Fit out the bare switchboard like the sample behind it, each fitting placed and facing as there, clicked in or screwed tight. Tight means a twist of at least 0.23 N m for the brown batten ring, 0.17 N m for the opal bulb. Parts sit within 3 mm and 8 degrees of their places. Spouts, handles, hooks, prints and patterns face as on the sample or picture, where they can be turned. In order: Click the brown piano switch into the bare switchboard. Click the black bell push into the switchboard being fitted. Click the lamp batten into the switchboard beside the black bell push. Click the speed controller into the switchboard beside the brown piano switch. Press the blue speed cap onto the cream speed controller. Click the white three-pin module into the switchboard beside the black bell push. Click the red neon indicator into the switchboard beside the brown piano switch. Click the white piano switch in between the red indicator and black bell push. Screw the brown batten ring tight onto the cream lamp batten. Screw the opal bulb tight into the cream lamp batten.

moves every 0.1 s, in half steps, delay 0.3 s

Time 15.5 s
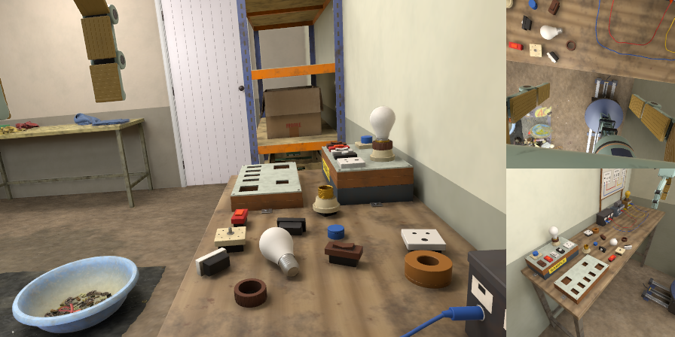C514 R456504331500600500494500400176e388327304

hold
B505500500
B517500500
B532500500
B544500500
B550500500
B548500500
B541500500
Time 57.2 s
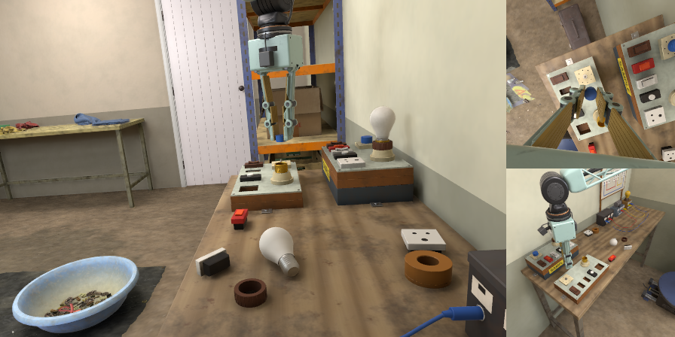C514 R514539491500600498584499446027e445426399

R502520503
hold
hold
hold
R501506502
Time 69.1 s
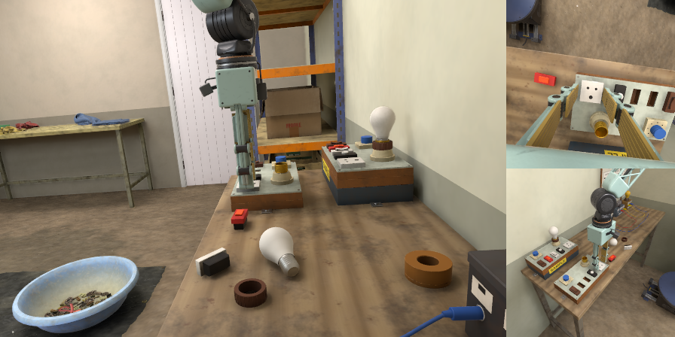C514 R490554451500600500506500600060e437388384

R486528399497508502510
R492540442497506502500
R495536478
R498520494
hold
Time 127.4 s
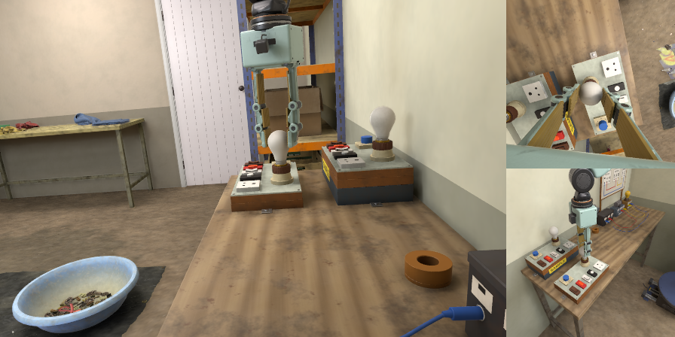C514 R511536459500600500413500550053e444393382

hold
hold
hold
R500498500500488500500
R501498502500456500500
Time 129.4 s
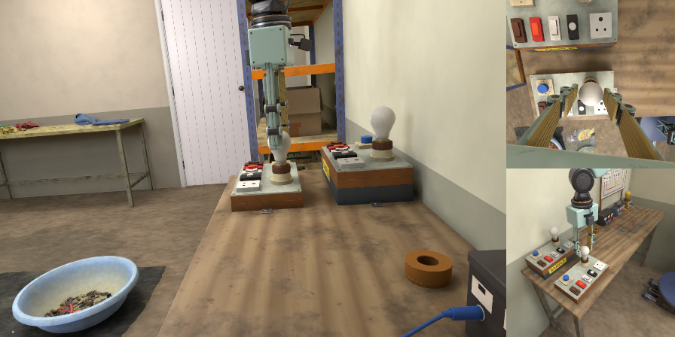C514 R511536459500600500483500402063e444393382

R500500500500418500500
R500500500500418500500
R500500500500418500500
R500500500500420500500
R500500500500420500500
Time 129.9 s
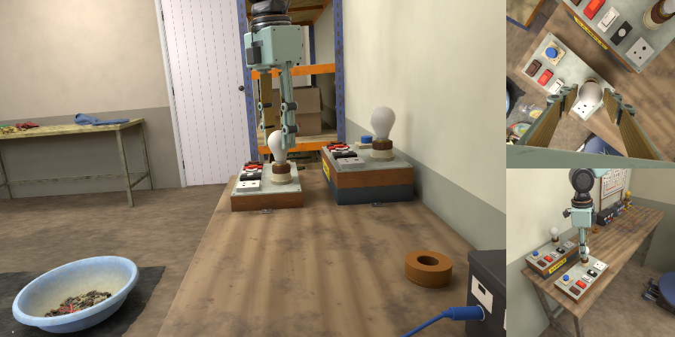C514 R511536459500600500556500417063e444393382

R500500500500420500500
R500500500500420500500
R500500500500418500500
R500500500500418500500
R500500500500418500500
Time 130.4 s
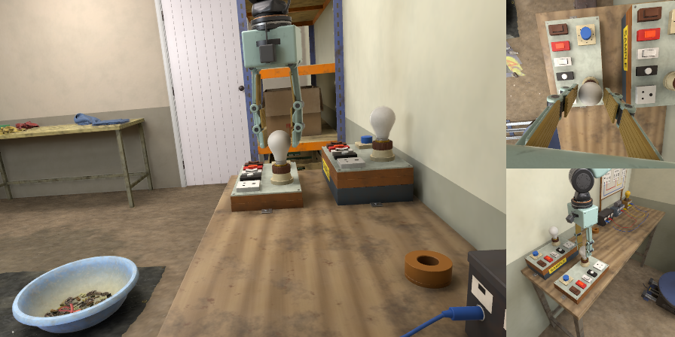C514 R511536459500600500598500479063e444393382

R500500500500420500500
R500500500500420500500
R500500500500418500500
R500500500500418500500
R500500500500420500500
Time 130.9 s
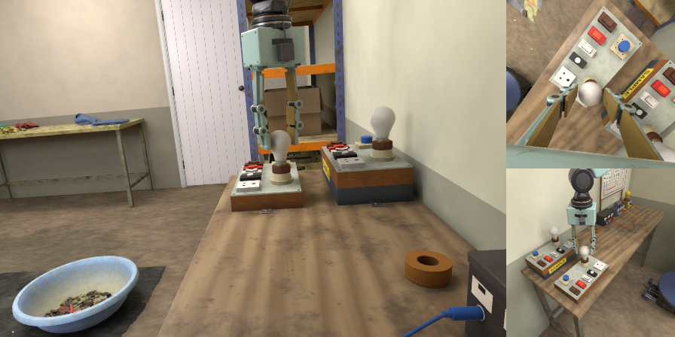C514 R511536459500600500588500547063e444393382

R500500500500420500500
R500500500502418499500
R500500500502418499500
R500498500500420500500
R500500500500420500500
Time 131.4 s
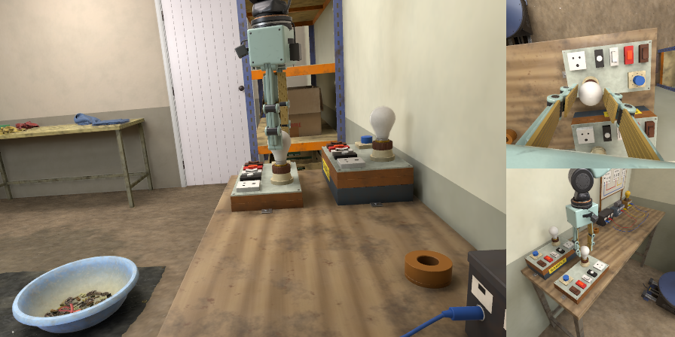C514 R511536459500600500523500597063e444393382

R500502500500418500500
R500500500500426500488
R500500500500456500500
R500500500
hold
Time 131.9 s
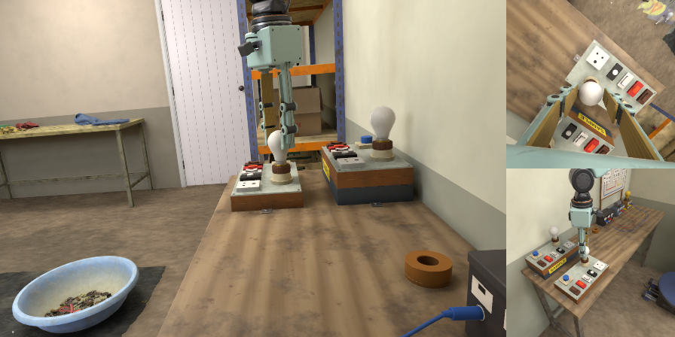C514 R511536459500600500449500586063e444393382

R500500500500508500500
R500500500500538500500
R500500500500568500500
R500500500500582500500
R500500500500582500500
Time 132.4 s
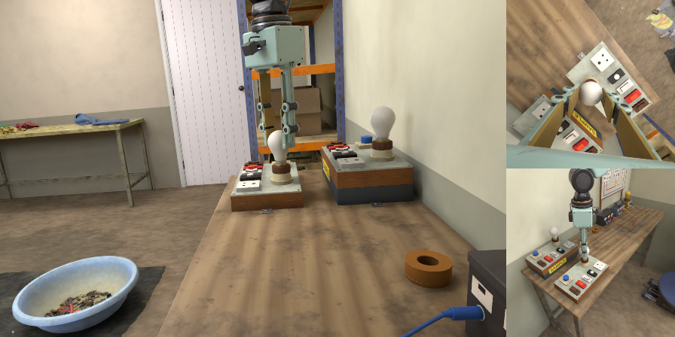C514 R511536459500600500443500582052e444393382

R500500500500582500500
R500500500500582500500
R500500500500582500500
R500500500500580500500
R498500501500580500500
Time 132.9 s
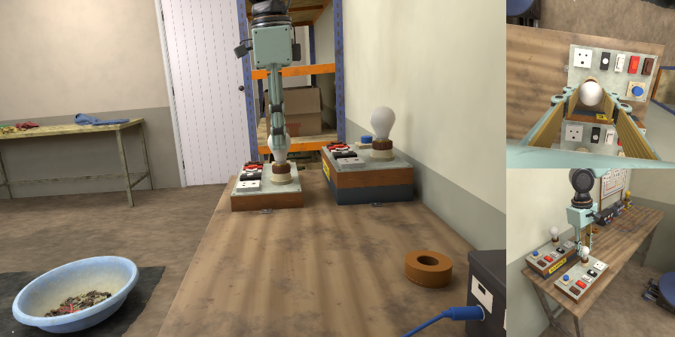C514 R511536459500600500515500599052e444393382

R498500501500580500500
R501500502500582500500
R501500502500582500500
R501500502500582500500
R501500502500580500500
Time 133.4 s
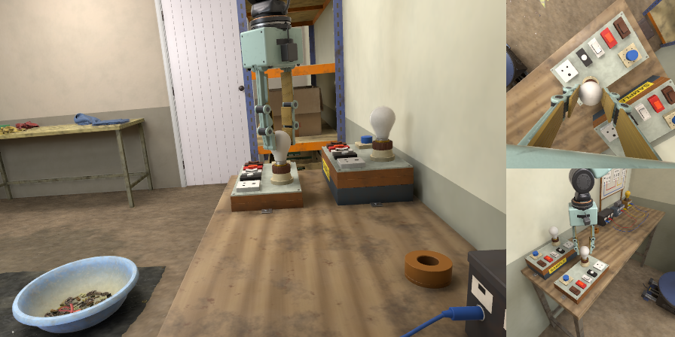C514 R511536459500600500580500561052e444393382

R501500502500580500500
R501500502500582500500
R501500502502582499500
R501500502502582499500
R501500502500580500500
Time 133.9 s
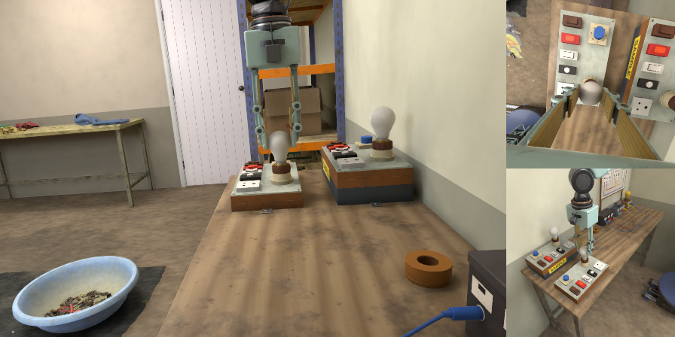C514 R511536459500600499599500488052e444393382

R501500502500580500500
R501500502500582500500
R501500502500582500500
R501500502500580500500
R501500502502580499500
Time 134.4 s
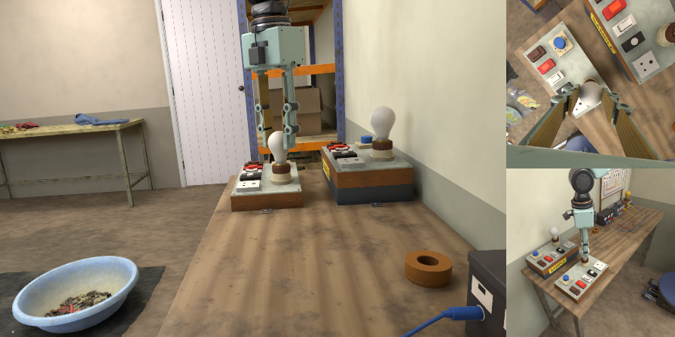C514 R511536459500600499563500422052e444393382

R501500502502582499500
R501500502500582500500
R501500502500580500500
R503500500502580499500
R503500500502582499500
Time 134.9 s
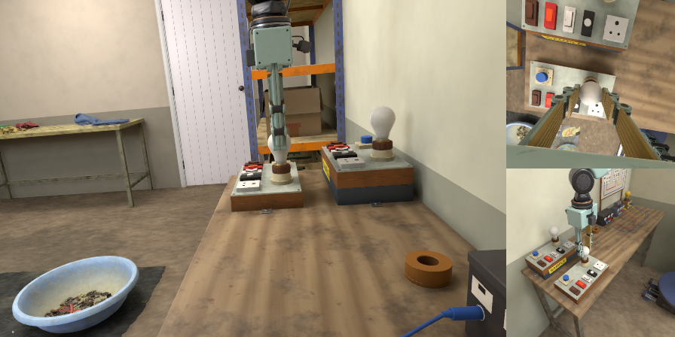C514 R511537459500600500490500400052e444393382

R501500502500582500500
R501500502500582500500
R500500500502582499500
R502500499502580499500
R502500499500580500500
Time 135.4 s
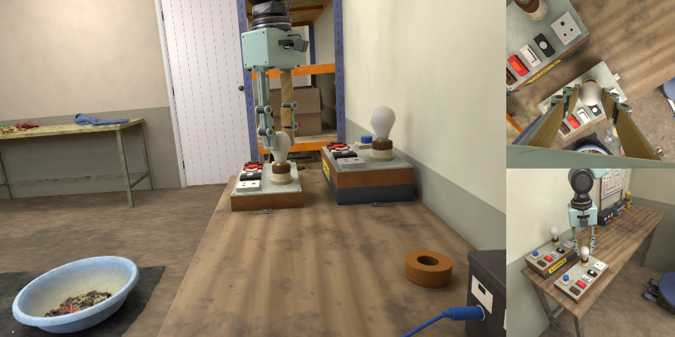C514 R511537459500600499424499435052e444394383

R500500500500582500500
R500500500502582499500
R500500500502580499500
R500500500500578500500
R500500500500552500500
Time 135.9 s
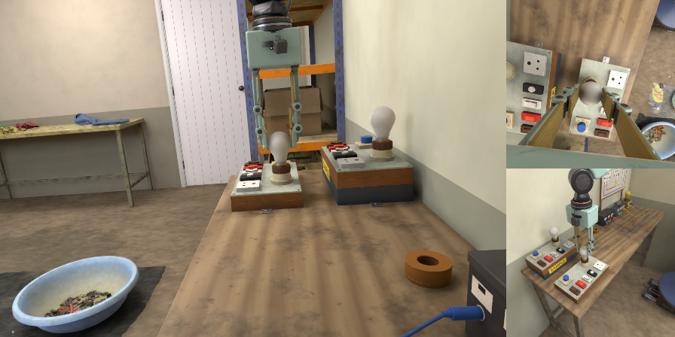C514 R511537459500600500400500507052e444394382

hold
hold
hold
R500498500500500500510
hold
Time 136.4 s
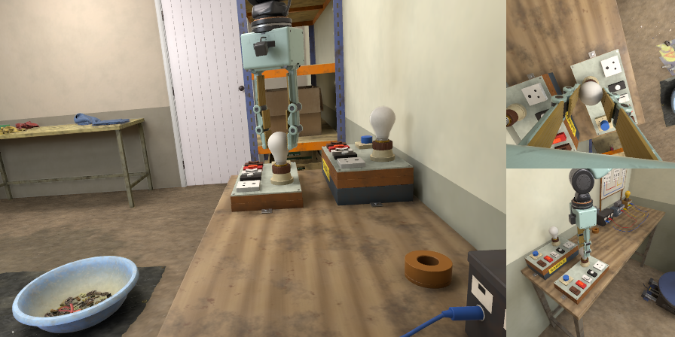C514 R511537459500600501414500550052e444393382

hold
hold
hold
hold
R500502500498484501500
R500502500500454500500
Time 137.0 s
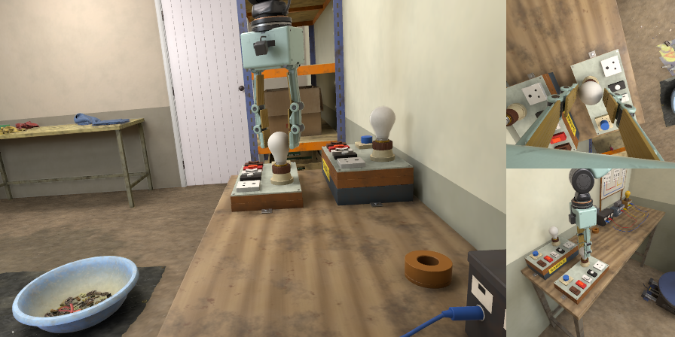C514 R511536459500600501414500550063e444393382

R500500500500430500500
R500498500500420500500
R501500502500418500500
R500502500500418500500
R500498500500418500500
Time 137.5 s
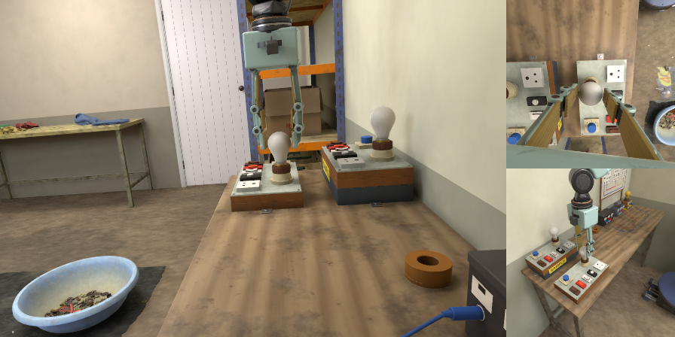C514 R511536459500600500401500515063e444393382

R500498500500420500500
R500500500500420500500
R500500500500418500500
R500500500500418500500
R500500500500418500486
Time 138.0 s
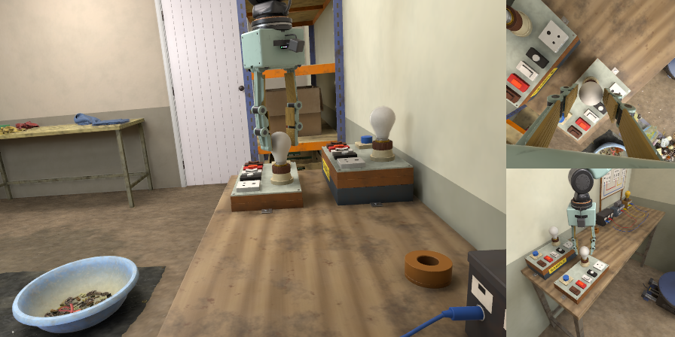C514 R511537459500600500419500442063e444393382

R500500500500440500500
R500500500500474500500
R500500500500494500500
hold
hold
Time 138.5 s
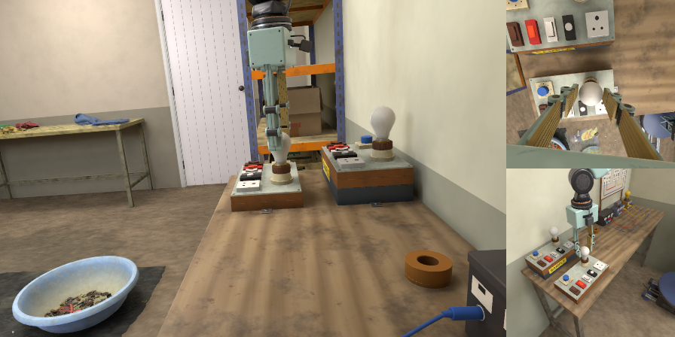C514 R511537459500600500472500404056e444393382

hold
R500500500500516500500
R500500500500540500500
R500500500500556500500
R500500500500564500500
R500500500500564500500
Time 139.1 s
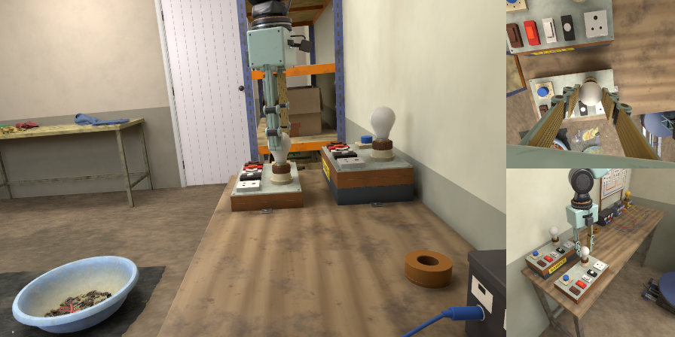C514 R511537459500600500464500407052e444393382

R500500500500562500500
R501500502500554500500
R501500502500544500500
R500500500500538500500
R500500500500540500500
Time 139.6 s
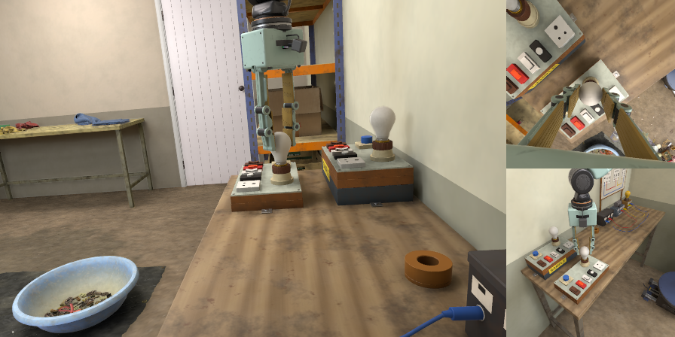C514 R511537459500600500419500442052e444393382

R501500502500548500500
R501500502500548500500
R501500502502548499500
R501500502502548499500
R500500500500538500500
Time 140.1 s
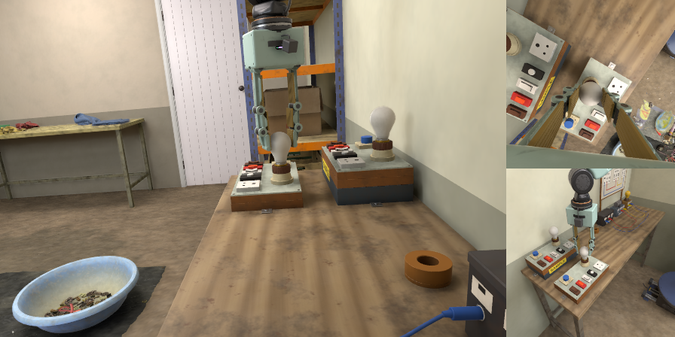C514 R511537459500600500404499473052e444394382

hold
R500500500500512500500
hold
R501500502500508500514
hold
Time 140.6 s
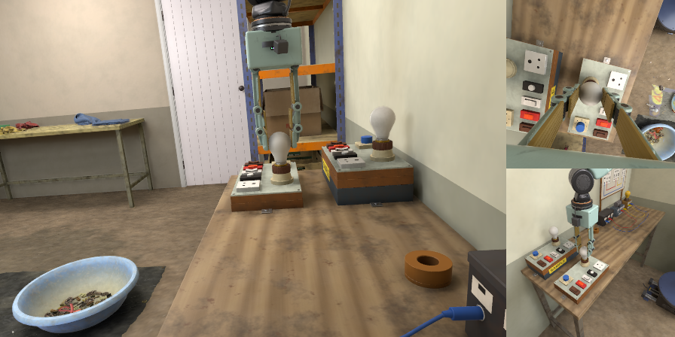C514 R511537459500600500400500496052e444393382

hold
R500500500
hold
R500480500
R500452500
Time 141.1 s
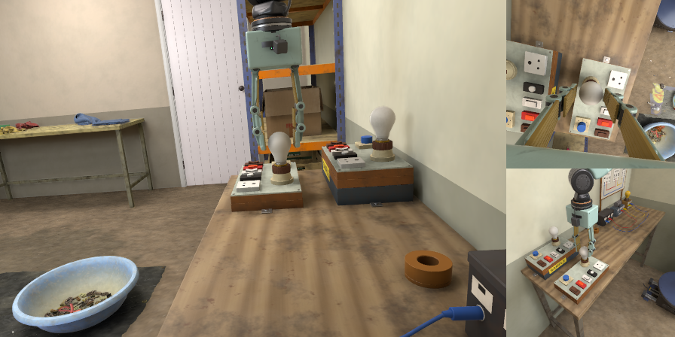C514 R511537459500600500400500499067e444393382

R493426501
R483418501
R458432502
R428458503
R420480505
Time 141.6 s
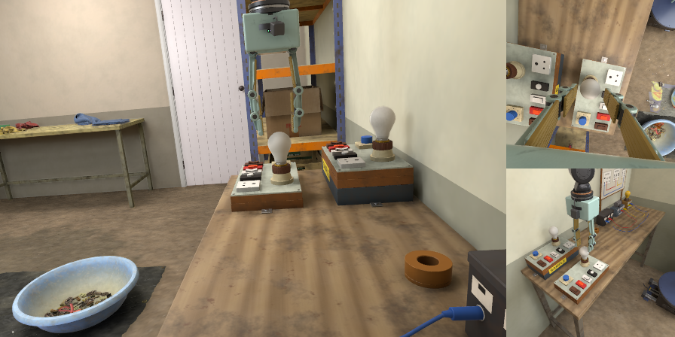C514 R510526459500600501400500500067e442388380

R433490505
R457496501
R483500501
hold
hold
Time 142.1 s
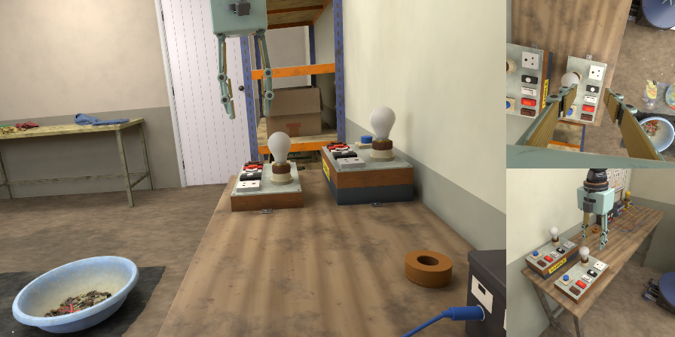C514 R494517460501600501400501500067e430375378

hold
hold
hold
hold
hold
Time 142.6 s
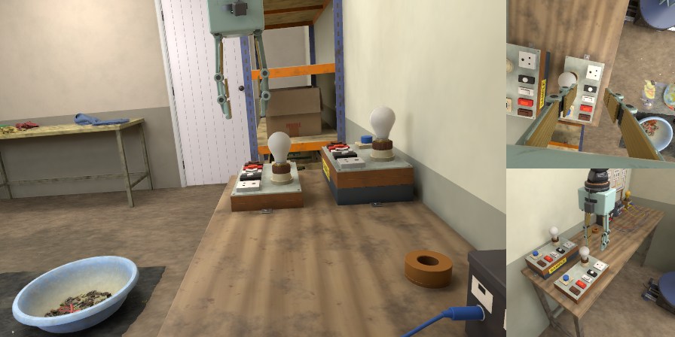C514 R493517460500600500400500500067e430375379

hold
hold
hold
hold
hold
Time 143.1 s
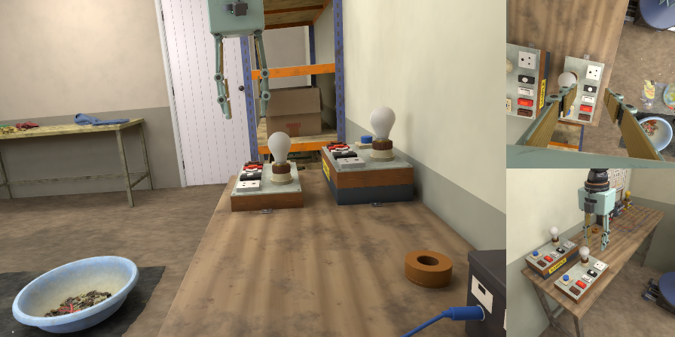C514 R493517460500600500400500500067e430375379

hold
hold
hold
hold
hold
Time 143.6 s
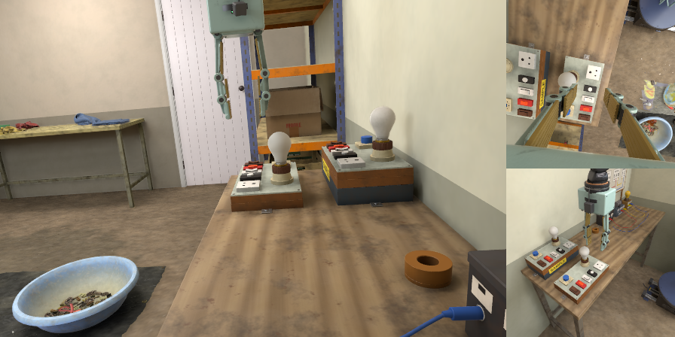C514 R493517460500600500400500500067e430375379

done
